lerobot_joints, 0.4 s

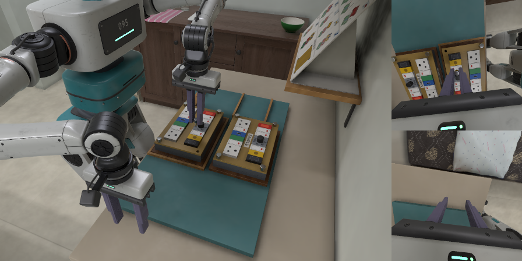R joints 80 79 -78 105 -92 92 -66, 409 -427 101, 0 0 -100, -100 -3 0, 56. L joints 105 1 -101 85 107 -82 -8, 413 -61 136, -1 1 -100, -100 -2 1, 14. Torso joints 353. Base. Camera 683 -689 658, -30 71 -64, 92 39 0
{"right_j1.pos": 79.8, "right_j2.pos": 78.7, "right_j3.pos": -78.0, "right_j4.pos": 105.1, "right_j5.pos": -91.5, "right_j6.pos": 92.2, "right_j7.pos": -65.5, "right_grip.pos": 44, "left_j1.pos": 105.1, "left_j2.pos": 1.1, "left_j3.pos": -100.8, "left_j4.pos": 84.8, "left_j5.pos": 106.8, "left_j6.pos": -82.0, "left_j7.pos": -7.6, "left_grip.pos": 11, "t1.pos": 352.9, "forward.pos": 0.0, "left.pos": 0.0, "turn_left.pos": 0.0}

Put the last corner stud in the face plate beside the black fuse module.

{"right_j1.pos": 79.8, "right_j2.pos": 78.6, "right_j3.pos": -77.9, "right_j4.pos": 105.0, "right_j5.pos": -91.4, "right_j6.pos": 92.3, "right_j7.pos": -65.5, "right_grip.pos": 44, "left_j1.pos": 102.4, "left_j2.pos": -12.2, "left_j3.pos": -100.8, "left_j4.pos": 63.7, "left_j5.pos": 106.8, "left_j6.pos": -83.8, "left_j7.pos": -14.8, "left_grip.pos": 0, "t1.pos": 352.4, "forward.pos": 0.0, "left.pos": 0.1, "turn_left.pos": 0.0}
